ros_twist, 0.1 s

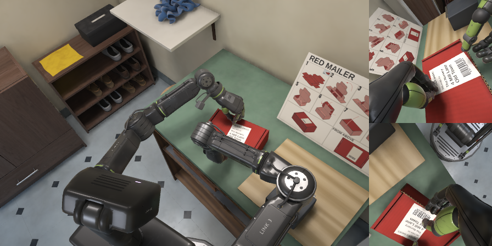R 481 1 117, 82 -1 -57, -57 -2 -82, 17, tips 15 31 125, 21 63 126, 4 62 126, -12 63 122, -28 65 109. L 602 48 102, 0 -2 -100, -19 98 -2, 0, tips 13 -45 122, 23 -51 126, 2 -51 126, -13 -51 121, -28 -53 109. Base. Camera 16 -304 1025, 41 45 -79, 56 -81 -17

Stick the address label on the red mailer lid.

right_twist: {linear: {x: 0.017, y: 0.038, z: -0.003}, angular: {x: 0.40, y: 0.64, z: 0.18}}
right_gripper: {position: 0.021}
right_thumb: {thumb_x: 0.000, thumb_y: 0.000, thumb_z: 0.000}
right_index: {index_x: 0.000, index_y: 0.000, index_z: 0.000}
right_middle: {middle_x: 0.000, middle_y: 0.000, middle_z: 0.000}
right_ring: {ring_x: 0.000, ring_y: 0.000, ring_z: 0.000}
right_little: {little_x: 0.000, little_y: 0.000, little_z: 0.000}
left_twist: {linear: {x: -0.014, y: 0.130, z: -0.001}, angular: {x: 0.00, y: 0.00, z: 0.00}}
left_gripper: {position: 0.000}
left_thumb: {thumb_x: 0.000, thumb_y: 0.000, thumb_z: 0.000}
left_index: {index_x: 0.000, index_y: 0.000, index_z: 0.000}
left_middle: {middle_x: 0.000, middle_y: 0.000, middle_z: 0.000}
left_ring: {ring_x: 0.000, ring_y: 0.000, ring_z: 0.000}
left_little: {little_x: 0.000, little_y: 0.000, little_z: 0.000}
cmd_vel: {linear: {x: 0.000, y: 0.000}, angular: {z: 0.00}}
